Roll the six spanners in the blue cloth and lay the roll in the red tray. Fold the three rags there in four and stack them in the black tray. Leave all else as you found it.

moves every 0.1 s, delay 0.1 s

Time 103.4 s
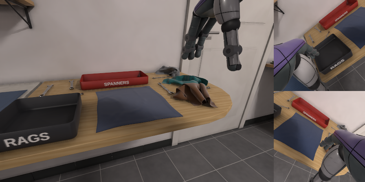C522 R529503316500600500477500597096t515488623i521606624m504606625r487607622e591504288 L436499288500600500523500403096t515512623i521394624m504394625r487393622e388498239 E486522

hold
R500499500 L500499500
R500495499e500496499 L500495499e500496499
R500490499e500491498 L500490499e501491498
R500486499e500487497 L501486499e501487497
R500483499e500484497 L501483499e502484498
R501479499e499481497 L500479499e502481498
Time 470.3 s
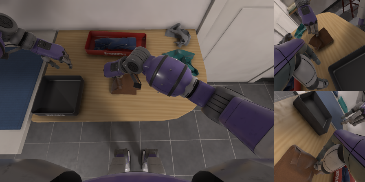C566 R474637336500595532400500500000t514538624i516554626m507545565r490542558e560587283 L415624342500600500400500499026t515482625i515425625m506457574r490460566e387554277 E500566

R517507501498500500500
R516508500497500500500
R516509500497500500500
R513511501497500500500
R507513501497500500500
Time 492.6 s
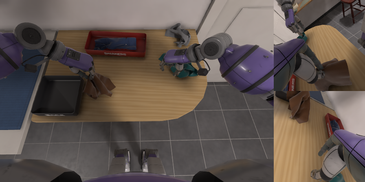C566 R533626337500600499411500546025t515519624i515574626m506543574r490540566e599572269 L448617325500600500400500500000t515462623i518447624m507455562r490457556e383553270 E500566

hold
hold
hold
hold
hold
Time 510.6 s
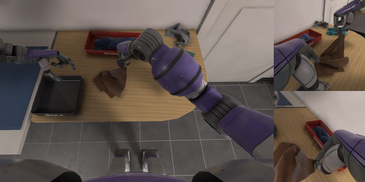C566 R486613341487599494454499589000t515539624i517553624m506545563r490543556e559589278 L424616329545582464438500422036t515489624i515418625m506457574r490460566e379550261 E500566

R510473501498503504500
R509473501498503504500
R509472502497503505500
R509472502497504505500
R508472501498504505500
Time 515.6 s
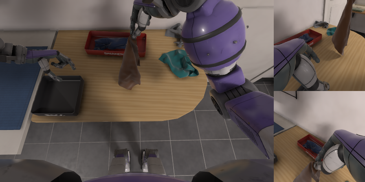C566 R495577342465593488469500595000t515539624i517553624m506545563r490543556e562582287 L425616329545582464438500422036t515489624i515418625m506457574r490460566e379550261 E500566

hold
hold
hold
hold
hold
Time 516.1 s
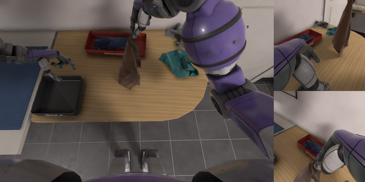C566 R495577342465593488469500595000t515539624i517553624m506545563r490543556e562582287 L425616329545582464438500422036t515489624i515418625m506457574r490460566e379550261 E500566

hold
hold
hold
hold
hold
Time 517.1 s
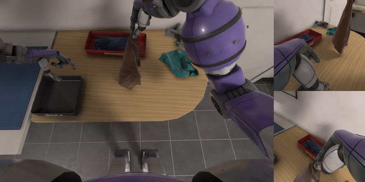C566 R495577342465593488469500595000t515539624i517553624m506545563r490543556e562582287 L425616329545582464438500422036t515489624i515418625m506457574r490460566e379550261 E500566

R500499499500497500500 L502500500500500499500t500498500i500501500
R501499497500493500500 L503500500499501499500t500493500i500507500
R501498495500488500500 L505500499498501498500t500488500i500512500
R501498494500485500500 L506500499498501498500t500499500i500501500
R501498494500483500500 L507501499498501497500t501494499i501506499m500500499r500500499
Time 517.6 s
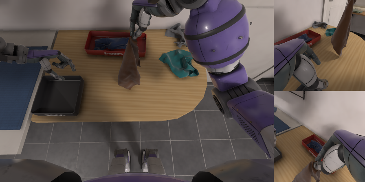C566 R495577339467593483454500589000t515539624i517553624m506545563r490543556e564581288 L426616329546580462437500423024t515480624i515426626m506457574r490460566e380552262 E500566

R501498493500483501500 L507501499498501497500t500498500i500505500m499500500r500499500
R501498493500483501500 L507500499498500497500t500497500i500505500m500500501
R501498493500483500500 L507500499498500498500t499500500i500499500m500500501
R501498494500483500500 L507500499498501498500t500495499i500505499m500500499r500500499
R501498494500483500500 L508501499498501497500t500499500i499501500m500499500r500501500
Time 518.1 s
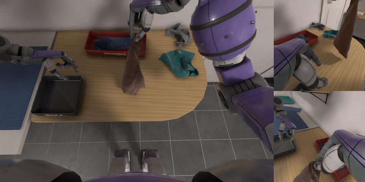C566 R496575335474593473427500568000t515539624i517553624m506545563r490543556e566578290 L431616328550576458435500424017t515476624i516432625m506457574r490459566e381554264 E500566

R501499494500483500500 L508501500498501497500t500498500i500502500m500500499
R500499493500483500500 L507500499498501497500t501493499i501507499m500500498r500500498
R500499493500483500500 L507500499498501497500t500499500i500501500m500500501r500499500
R500499493500483500500 L508501500498501497500i499497501r500500501
R501499494500483500500 L508501500497501498500
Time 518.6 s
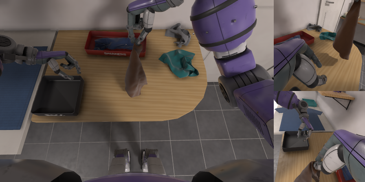C566 R497575331484593467409499542000t515539624i517553624m506545563r490543556e566575294 L435616328553571454434501425015t515474624i515432626m506456574r490460566e383556265 E500566

R501499494499483500500e501490509 L507500500497500498500t500502501
R501499494499483500500e504487510 L508500500498501498500
R500499494500484500500e502488509 L508501500498501497500
R500499493500484500500e502488509 L508501500498501497500
R500499493500483500500e503486509 L508501500498501497500
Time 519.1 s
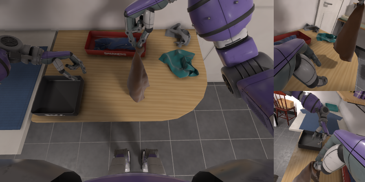C566 R497575328495593463401500513000t515539624i517553624m506545563r490543556e566569299 L439616327555567450433500426018t515476625i515430626m506456575r490460566e385558267 E500566

R501500493500483500500e503484510 L508501500498501498500
R501499494500483500500e502484510 L508501500498501498500
R501500494500483500500e501484510 L508502500498501498500
R500499494500483500500e500484510 L509501500497501497500
R500499494500484500500e499484510 L508501500497501497500
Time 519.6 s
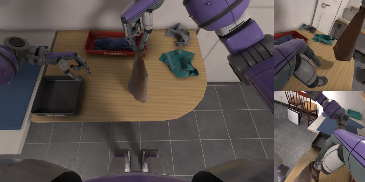C566 R498575325505593463401500485000t515539624i517553624m506545563r490543556e567561304 L443617327557563447432500427018t515476625i515430626m506456575r490460566e387561270 E500566

R500500494500483500500e498484510 L508502499
R501500494500483500500e496484509 L509502500498500498500
R501499495500484500500e495485509 L509501500498501497500
R500499495500484500500e494485509 L509501499498501497500
R500500495499483500500e493485509 L509502499498501498500
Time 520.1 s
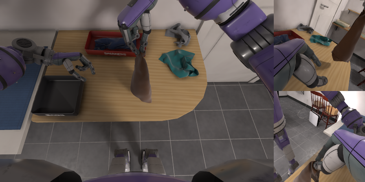C566 R499574322516593467410500456000t515539624i517553624m506545563r490543556e565553309 L448617327559558444431500428018t515476625i515430626m506456575r490460566e390563271 E500566

R500500495500483500500e492483508 L509501500498501498500
R501500495500483500500e492484508 L509502500497501497500
R500500496500484500500e492484507 L509502500497500497500
R500501495500484500500e491485507 L509503500498500498500
R500499495500483500500e490484507 L510501500498501498500
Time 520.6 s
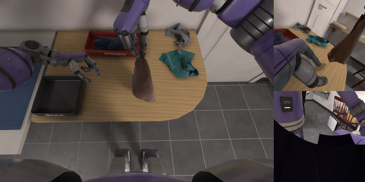C566 R499574319526593474430500428000t515539624i517553624m506545563r490543556e561545313 L453618327561552440430500429018t515476625i515430626m506456575r490460566e393566273 E500566

R501500496500483500500e490485506 L510502500498501498500
R500500496500483500500e489485506 L510502501497500498500
R501499496500483499500e489484505 L510502501498500497500
R500500496500483499500e489485505 L510503500498501497500
R500500496500483500500e490485504 L510502500498501498500
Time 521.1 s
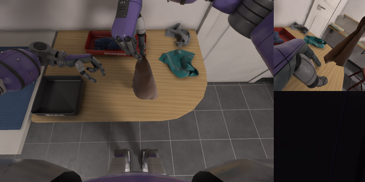C566 R500574318533593483454500411000t515539624i517553624m506545563r490543556e556536316 L458619327562547438429501430018t515476625i515430626m506456575r490460566e396569275 E500566

R501500496500484500500e490485503 L511502500497501498500
R501499496500484500500e490485502 L510502500498500498500
R500500497500487500500e491488502 L509502500498500498500
R500500498500490500500 L506502500
R500500500500495500500
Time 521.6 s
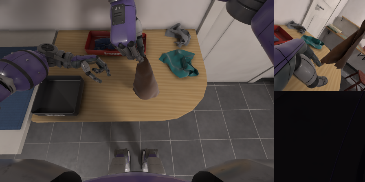C566 R500574316536593491478500403000t515539624i517553624m506545563r490543556e551530317 L463620327563542435429500430018t515476625i515430626m506456575r490460566e400571277 E500566

R500500500 L501500500
hold
hold
hold
hold
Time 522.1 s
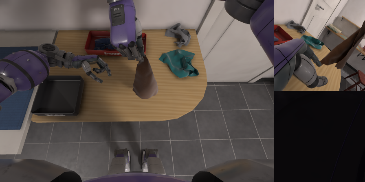C566 R500574316536593492479500402000t515539624i517553624m506545563r490543556e551530317 L463620327563543435429500430018t515476625i515430626m506456575r490460566e400571277 E500566

hold
hold
hold
hold
hold
hold
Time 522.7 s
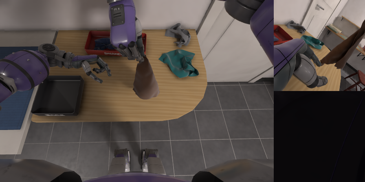C566 R500574316536593492479500402000t515539624i517553624m506545563r490543556e551530317 L463620327563543435429500430018t515476625i515430626m506456575r490460566e400571277 E500566

hold
hold
hold
hold
hold
hold
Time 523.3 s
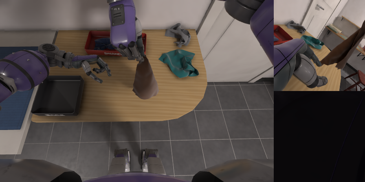C566 R500574316536593492479500402000t515539624i517553624m506545563r490543556e551530317 L463620327563543435429500430018t515476625i515430626m506456575r490460566e400571277 E500566

hold
hold
hold
hold
L506502501499500499500t500494500i500506500
L513504502499499499500t500494499i500506499m500500499r500500499
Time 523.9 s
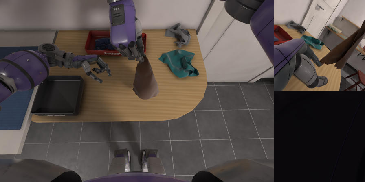C566 R500574316536593492479500402000t515539624i517553624m506545563r490543556e551530317 L463620327563542435429500430017t515476625i515431626m506456575r490460566e400571278 E500566

L520505502499497499500t500497499i500504499r500499500
L523506501499496498500t500499500i500501500r500499500
L526506500498496498500r500500501
L525505499498496498500m500500501r500501500
L524505498498496498500e506506499
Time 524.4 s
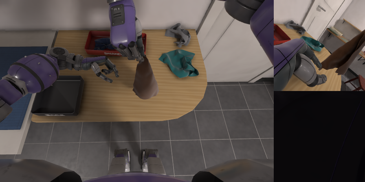C566 R500574316536593492479500402000t515539624i517553624m506545563r490543556e551530317 L475623327568538438432500426010t515471624i515435626m506456574r490459566e405576277 E500566

L522504496499496498500
L521503490499496498500
L519503484499495499500
L515503484499496499500
L510502487499497499500
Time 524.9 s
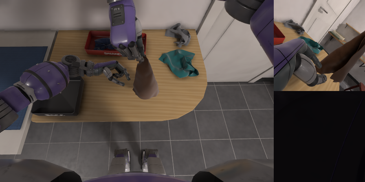C566 R500574316536593492479500402000t515539624i517553624m506545563r490543556e551530317 L486625322574535442438500421010t515471625i515436626m506456575r490460566e405579272 E500566

L505501493499498499500
hold
hold
hold
L503500496
L507501493
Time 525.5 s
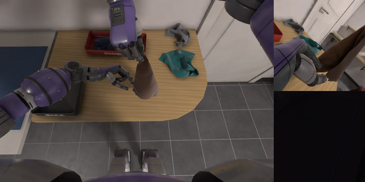C566 R500574316536593492479500402000t515539624i517553624m506545563r490543556e551530317 L488625320575534443440500420010t515471625i515436626m506456575r490460566e404580270 E500566

L508501491
L508500491
L508501491
L508501492
L506500494501500501500
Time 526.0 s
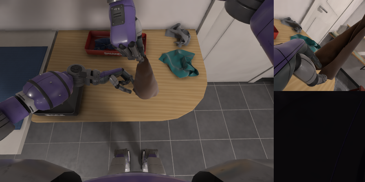C566 R500574316536593492479500402000t515539624i517553624m506545563r490543556e551530317 L492625315575534443440500420010t515471625i515436626m506456575r490460566e404581268 E500566

L502500498
L500500500500500500500
hold
L500500500t500497500i501504500
Lt500495500i501506500
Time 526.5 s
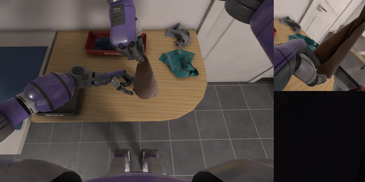C566 R500574316536593492479500402000t515539624i517553624m506545563r490543556e551530317 L493625314575534444440500420010t515470625i515436626m506456575r490460566e404580268 E500566

Lt500495500i501507500
Lt499495500i500507500
Lt499495500i500507500
Lt500495500i501506499
Lt500495500
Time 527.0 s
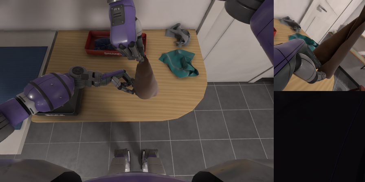C566 R500574316536593492479500402000t515539624i517553624m506545563r490543556e551530317 L493625314575534444440500420000t515462625i516447626m506456575r490460566e404580268 E500566

Lt500494500i501506499
Lt500493500
Lt500493499
Lt501493498
Lt502485495i502513495m500500498r500499498
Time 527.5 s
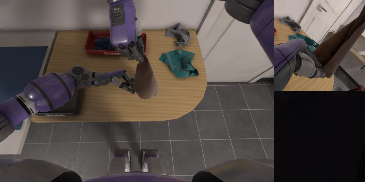C566 R500574316536593492479500402000t515539624i517553624m506545563r490543556e551530317 L493625314575534444440500420000t514461626i517449626m506456575r490460566e404580268 E500566

Re500496500 Lt502478492i503519492m500500497r500500497
R501500500500501500500 L497499500501499501500t503476492i504520491m500500497r500500497
R502501500500502500500e504494500 L493497501502498502500t502477492m500500497r500500497
R502503500500504500500e506493500 L489495502502498504500m500500497r500500497
R502503501500506500500e507494500 L486493503503498505500m500500497r500500497
R503503502500507500500 L484493504504497506500m500500497r500500497
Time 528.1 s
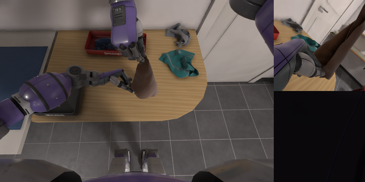C566 R501575316536593490474500404000t515539624i517553624m506545563r490543556e553527317 L489624315575540447442500418000t514458626i516448626m506456569r490460560e399577267 E500566

R504503502500507500500 L484493504504497506500m500500497r500499497
R503503501500507500500 L484492503504497506500m500500497
R503503501500507500500 L485492503504497505500m500500497r500499498e484483498
R502503501500506500500 L487494503503497505500m500500497r500499499e487485499
R502502500500504500500 L490496502502498503500m500499498r500499499
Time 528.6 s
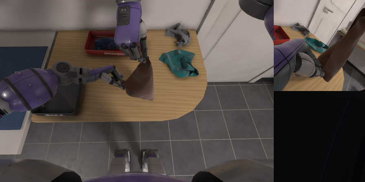C566 R502577317535593486463500407000t515539624i517553624m506545563r490543556e557528317 L482620317573550454447500415000t514458626i516448626m506456565r490458557e391569265 E500566

R502501500500502500500 L495498501501499502500r500499499
L498499500m500499499
hold
hold
hold
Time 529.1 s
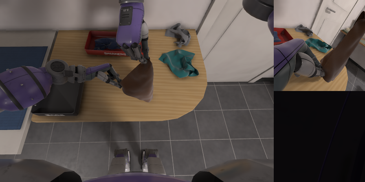C566 R503577317534593485460500408000t515539624i517553624m506545563r490543556e558528316 L480620318572553456448500415000t514458626i516448626m506455562r490457556e390568264 E500566

hold
hold
hold
hold
hold
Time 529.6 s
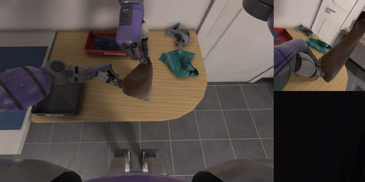C566 R503577317534593485460500408000t515539624i517553624m506545563r490543556e558528316 L480620318572553456448500415000t514458626i517448626m506455562r490457556e390568264 E500566

hold
hold
hold
hold
hold
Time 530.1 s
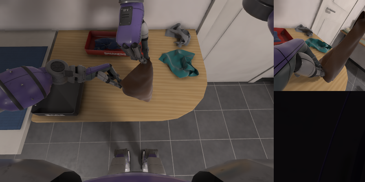C566 R503577317534593485460500408000t515539624i517553624m506545563r490543556e558528316 L480620318572553456448500415000t514458626i517448626m506455562r490457556e390568264 E500566

hold
hold
hold
hold
hold
